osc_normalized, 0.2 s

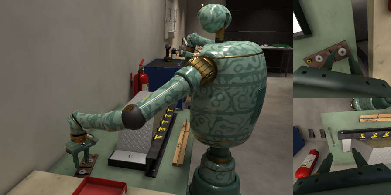R 402 -393 361, 21 13 -97, -50 87 1, 60. L 463 522 65, 0 -1 -100, 9 100 -1, 42. Base. Camera -286 1103 667, 53 -79 -31, -83 -56 0

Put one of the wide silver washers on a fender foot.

[0.000, 0.000, 0.000, 0.000, 0.000, 0.000, -0.09, 0.005, 0.001, -0.034, 0.000, 0.000, 0.000, 0.23, 0.000, 0.000, 0.000]
